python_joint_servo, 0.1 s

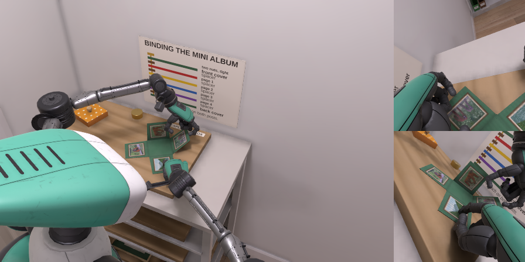R joints 81 15 -85 101 42 -46 36, 462 198 14, 14 25 -96, 48 83 29, 0, tips 32 78 94, 29 110 121, 6 40 64, -10 38 59, -22 38 54. L joints 103 62 -87 84 103 -68 -21, 586 301 83, -15 5 -99, -74 66 14, 35, tips 15 -13 109, 15 -82 110, 6 -44 74, -10 -40 66, -21 -39 59. Torso joints 174. Base. Camera 15 -431 925, 50 56 -66, 76 -65 2
right.servo_j([1.421, 0.263, -1.487, 1.768, 0.740, -0.795, 0.620])
right.gripper.move(0.000)
right.move_thumb(0.032, 0.078, 0.094)
right.move_index(0.029, 0.110, 0.121)
right.move_middle(0.006, 0.040, 0.064)
right.move_ring(-0.010, 0.038, 0.059)
right.move_little(-0.022, 0.038, 0.054)
left.servo_j([1.797, 1.087, -1.516, 1.464, 1.803, -1.182, -0.364])
left.gripper.move(0.035)
left.move_thumb(0.015, -0.013, 0.109)
left.move_index(0.015, -0.082, 0.110)
left.move_middle(0.006, -0.044, 0.074)
left.move_ring(-0.010, -0.040, 0.066)
left.move_little(-0.021, -0.039, 0.059)
torso.move(0.174)
base.move(0.000, 0.000, 0.000)

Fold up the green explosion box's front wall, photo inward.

right.servo_j([1.426, 0.250, -1.497, 1.746, 0.756, -0.816, 0.614])
right.move_index(0.026, 0.100, 0.125)
right.move_ring(-0.010, 0.038, 0.058)
left.servo_j([1.820, 1.080, -1.510, 1.451, 1.801, -1.247, -0.350])
left.gripper.move(0.031)
left.move_index(0.016, -0.076, 0.110)
